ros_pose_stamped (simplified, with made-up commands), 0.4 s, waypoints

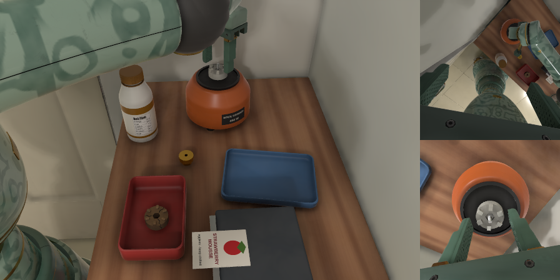R 564 2 939, 0 -2 -100, -22 98 -1, 50. L 484 135 1420, 7 0 -100, 0 -100 0, 110. Camera 205 -538 1339, 38 61 -69, 84 -54 -1
right_pose: {position: {x: 0.5645, y: 0.0025, z: 0.9390}, orientation: {x: 0.110, y: -0.994, z: 0.008, w: 0.001}}
right_gripper: {position: 0.0503}
left_pose: {position: {x: 0.4840, y: 0.1345, z: 1.4203}, orientation: {x: 0.999, y: 0.000, z: 0.035, w: 0.001}}
left_gripper: {position: 0.1100}

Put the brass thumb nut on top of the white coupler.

right_pose: {position: {x: 0.5155, y: -0.0324, z: 0.9662}, orientation: {x: 0.301, y: -0.954, z: 0.007, w: 0.002}}
left_pose: {position: {x: 0.4839, y: 0.1344, z: 1.4202}, orientation: {x: 0.999, y: 0.000, z: 0.035, w: 0.001}}
